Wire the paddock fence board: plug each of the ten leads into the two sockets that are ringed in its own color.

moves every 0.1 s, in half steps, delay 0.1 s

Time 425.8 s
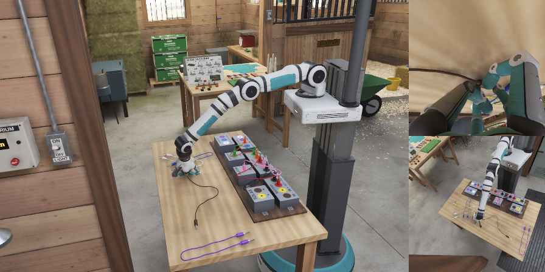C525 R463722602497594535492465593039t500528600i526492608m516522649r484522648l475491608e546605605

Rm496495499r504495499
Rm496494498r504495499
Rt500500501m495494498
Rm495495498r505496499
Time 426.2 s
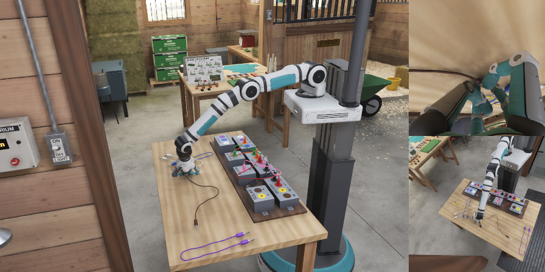C525 R463722602497594535492465593032t500528598i526492608m514517648r486517648l475491608e546605605

Rr507497498
Rt500500501r509497498
Rr511497496
R503496503t500500499r512496495
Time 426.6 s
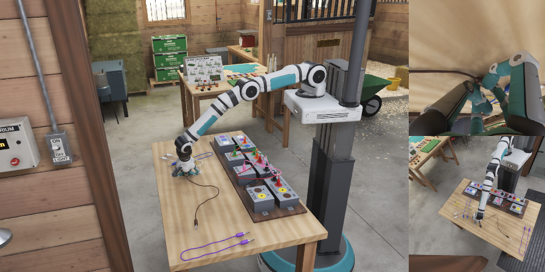C525 R463722602497594535492465593029t500528600i526492608m514514648r487514648l475491608e546605605

R503492503
R503488501
R501476502502500499500
R501464502500500500500
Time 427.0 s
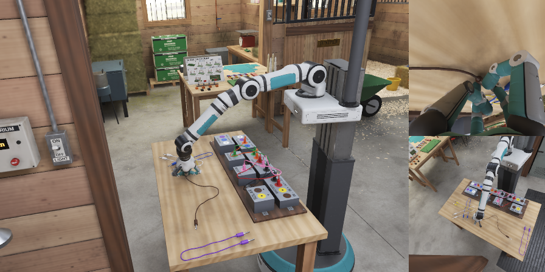C525 R463720602497594535492465593027t500528599i526492608m516513648r490512647l475491608e546603605

R503442503495500509500
R503422503492502517500
R506406504487504521500
R506404504485504522500
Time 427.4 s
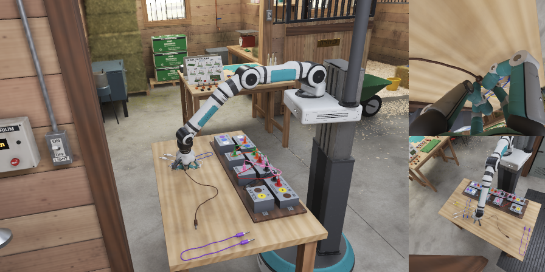C525 R463709602491594532494467594027t500528599i526492608m516513649r491512647l475491608e546587605

R503430503489502516500
R503472503
hold
hold
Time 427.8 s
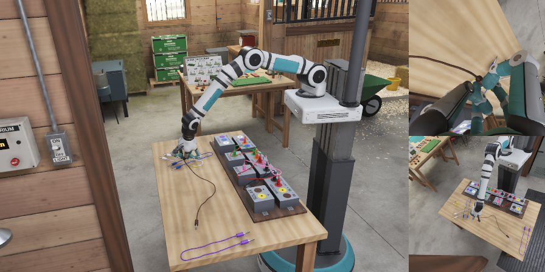C525 R463696602481595525499474597027t500528599i526492608m516513649r491512647l475491608e550569607

hold
R520458491494494511500
R538420477490486522500
R561414465486482523500
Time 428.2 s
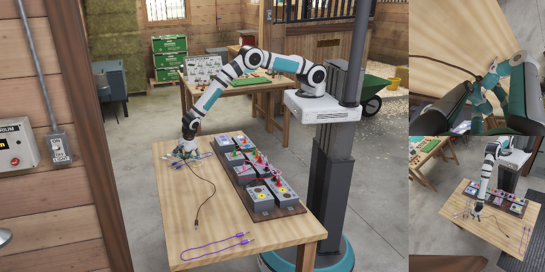C525 R464693601478595524498475597027t500528599i526492608m516513649r491512647l475491608e551564608

R575434457483480521500
R579448451479480516500
R582456447477480512500
R584464446474478509500
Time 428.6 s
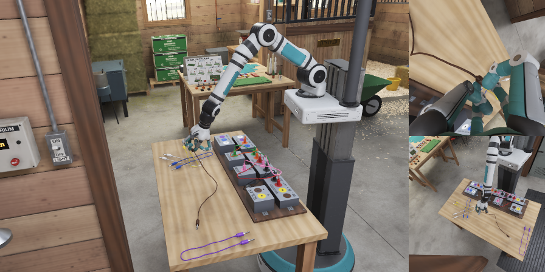C525 R481676589459591504485489598027t500528599i526492608m516513649r491512647l475491608e569538608

R586468447473478507500
R584472448469480505500
R586478447468480501500
R586484447466480497500
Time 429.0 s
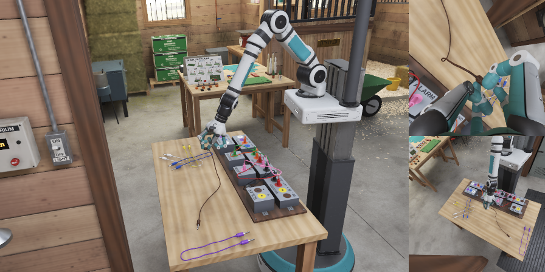C525 R498668576455587478470508595027t500528599i526492608m516513649r491512647l475491608e579528611

R584488446467482495500
R578488449467482490500
R575488452467482488500
R571490454468482486500
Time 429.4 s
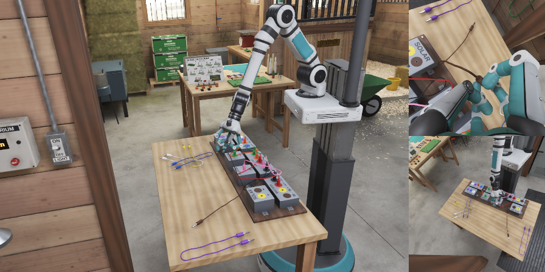C525 R516665563465580452458532585027t500528599i526492608m516513649r491512647l475491608e583525612

R569494453469482485500
R568496455471482482500
R564498457472482480500
R560502459475482478500
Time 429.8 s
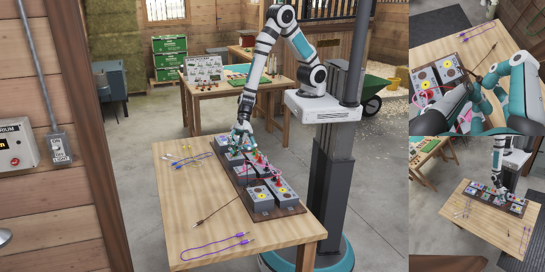C525 R532663552482571432454555569027t500528599i526492608m516513649r491512647l475491608e581526611

R558504457475482478500
R556510458476482475500
R554518464477482473500
R539534474479484472500
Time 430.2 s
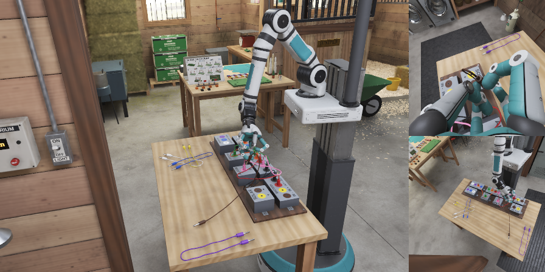C525 R546665542503559419457574552027t500528599i526492608m516513649r491512647l475491608e574534606

R522552486483488470500
R507568497484492468500
R501574502485494470500
R502568504489498481500
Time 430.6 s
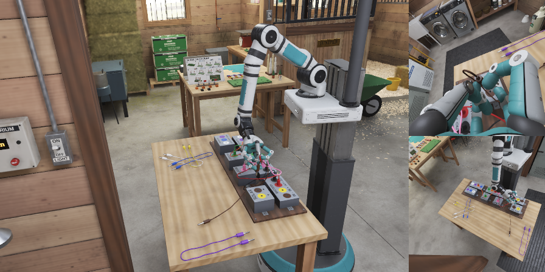C525 R550675539521547414470587540027t500528599i526492608m516513649r491512647l475491608e562548603

R503556503499500492500
R503540501
R503526501502500499500
R501512502
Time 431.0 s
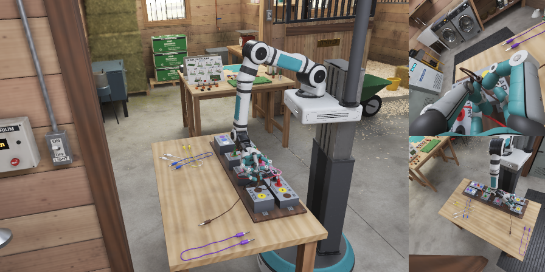C525 R550688539526541413479591536027t500528599i526492608m516513649r491512647l475491608e554563601

hold
hold
hold
R503498503496500502500
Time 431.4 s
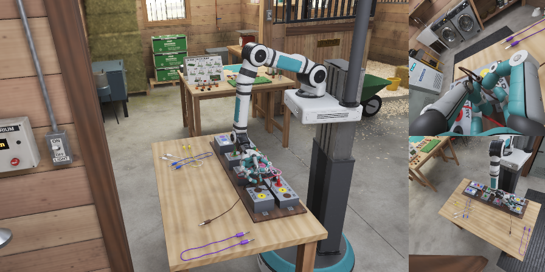C525 R550690539526541413479591537027t500528599i526492608m516513649r491512647l475491608e554564601

R503500503494500502500
R501504502
R503504501498500501500
R503506503
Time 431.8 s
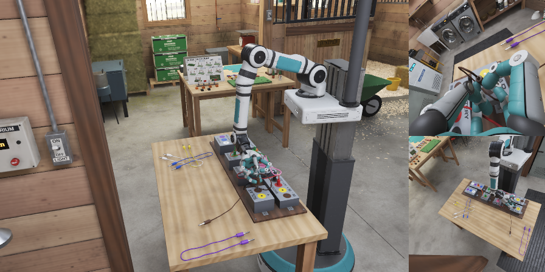C525 R550690539526539412478591534027t500528599i526492608m517513649r491512647l475491608e553566601

R503508503
R501510502
R501510502
R503506501
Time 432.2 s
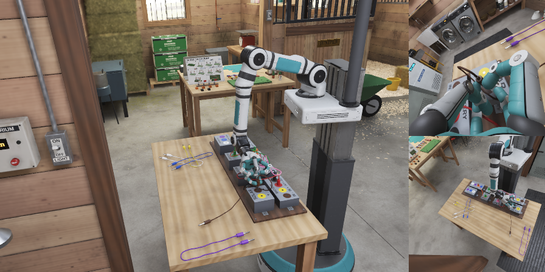C525 R550693539526539412478591534027t500528599i526492608m517513649r491512647l475491608e552567601

hold
hold
R502498504
Rm503504500r497504500
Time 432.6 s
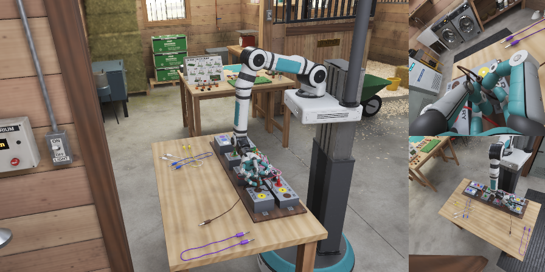C525 R551693539526539412478591534027t500528599i526492608m517513649r491512647l475491608e552568601

Rt500500499
hold
Rm502504500r497504500
Rt500500501m501505500r498504500
